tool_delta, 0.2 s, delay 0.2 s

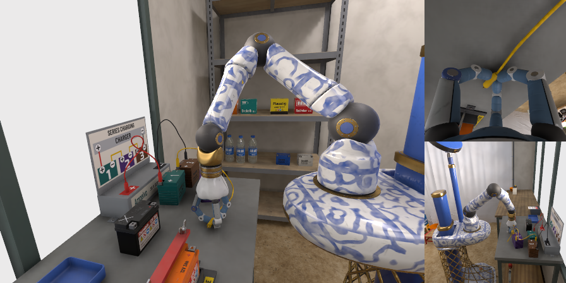R -10 386 540, 1 100 -5, 95 -2 -32, 7, tips 0 -15 132, 8 7 130, -6 7 130. Base. Camera 393, -1 26 97, 100 4 0

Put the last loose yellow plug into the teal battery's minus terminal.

R504506443500501499493t500510494i489491491m510491490
